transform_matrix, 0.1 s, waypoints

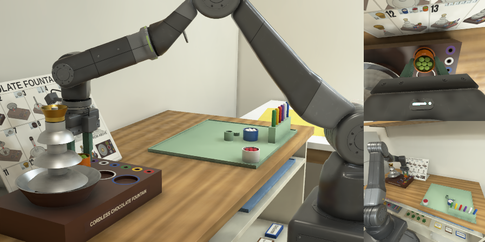R 662 220 926, -1 0 -100, 1 -100 0, 51. Base. Camera -85 1093 1296, 46 -86 -23, -88 -47 0
matrix: 1.000 0.006 -0.005 0.662 0.006 -1.000 0.002 0.220 -0.005 -0.002 -1.000 0.926; gripper: 0.051
base: 0.000 0.000 0.000

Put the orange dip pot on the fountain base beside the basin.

matrix: 1.000 0.002 -0.005 0.663 0.002 -1.000 0.004 0.220 -0.005 -0.004 -1.000 0.918; gripper: 0.047
